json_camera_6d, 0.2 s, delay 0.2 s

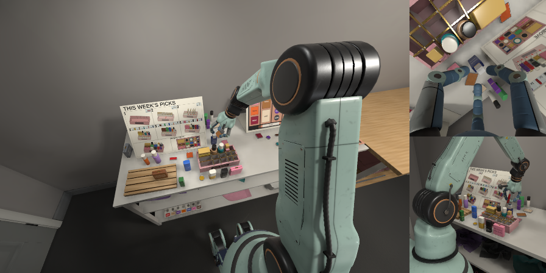R 74 -25 756, -30 53 79, -59 -76 28, 37, tips 0 -26 147, 23 13 146, -23 14 147. Base. Camera 693, 0 -64 -77
{"arm": {"position": [0.074, -0.025, 0.756], "rotation": [-0.751, 0.382, -0.539, -0.589, -0.757, 0.284], "gripper": 0.037, "thumb": [0.000, -0.026, 0.147], "index": [0.023, 0.013, 0.146], "middle": [-0.023, 0.014, 0.147]}, "base": [0.000, 0.000, 0.000]}

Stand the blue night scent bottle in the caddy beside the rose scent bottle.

{"arm": {"position": [0.058, -0.031, 0.777], "rotation": [-0.920, 0.124, -0.373, -0.284, -0.865, 0.413], "gripper": 0.037, "thumb": [0.000, -0.026, 0.147], "index": [0.024, 0.014, 0.146], "middle": [-0.024, 0.014, 0.146]}, "base": [0.000, 0.000, 0.000]}
